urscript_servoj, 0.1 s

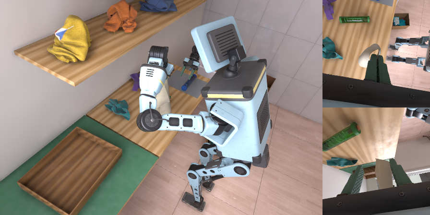R joints 80 66 -48 119 -68 71 -46, 430 -207 224, -1 70 -72, -100 -1 0, 56. L joints 125 46 -57 109 120 -98 -16, 418 154 435, 0 -47 -89, -100 0 1, 2. Torso joints 396. Base. Camera -8 1037 1149, 31 -65 -69, -85 -52 10
servoj([1.3973, 1.1521, -0.8314, 2.0685, -1.1906, 1.2433, -0.8063]) # right
rq_move(125) # right
servoj([2.1876, 0.8061, -0.9869, 1.8944, 2.0899, -1.7110, -0.2771]) # left
rq_move(251) # left
set_torso([0.396])
set_base([0.000, 0.000, 0.0000])

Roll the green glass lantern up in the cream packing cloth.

servoj([1.3251, 1.0900, -0.8288, 2.1078, -1.1905, 1.0990, -0.7960]) # right
servoj([2.2611, 0.7672, -1.0474, 1.8700, 2.0729, -1.8171, -0.2610]) # left
rq_move(255) # left
set_base([0.000, 0.000, 0.0001])
